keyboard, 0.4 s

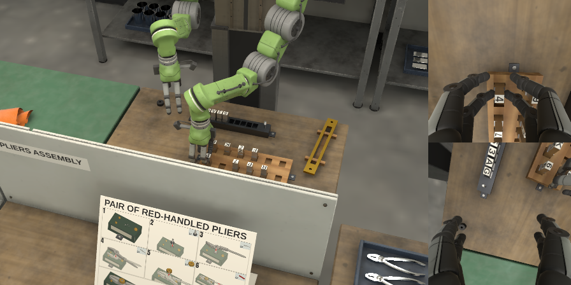R -170 1173 1376, 4 100 -3, 6 -4 -100, 126, tips 18 -74 147, 18 74 147, -18 74 147, -18 -74 147. L -74 1276 1192, 0 100 0, 30 0 95, 34, tips 18 25 146, 18 -25 146, -18 -15 148, -18 15 148. Base. Camera 1330, -2 71 70, 100 3 0

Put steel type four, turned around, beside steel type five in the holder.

L> r7 middle 0 15 -7 ring 0 -15 -7
